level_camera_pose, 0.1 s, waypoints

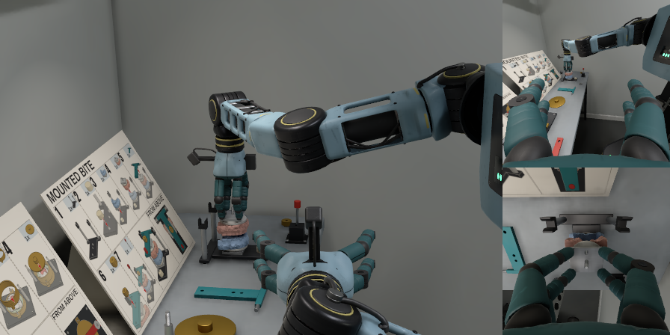R -58 574 1525, 0 100 0, 16 0 99, 33, tips 19 -24 129, 19 25 130, -19 25 130, -19 -24 130. L 64 380 855, 6 7 100, 100 0 -6, 112, tips 19 66 131, 19 -66 131, -19 -66 131, -19 66 131. Base. Camera 679, -1 30 95, 100 3 0
R485643631500600500516500599033t500500500i500500500m500500500r500500500 L516595464506507600600500494112t500500500i500500500m500500500r500500500 B500500500

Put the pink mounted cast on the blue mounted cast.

R485644631500600500516500599018t500514496i500475490m500475490r500524491
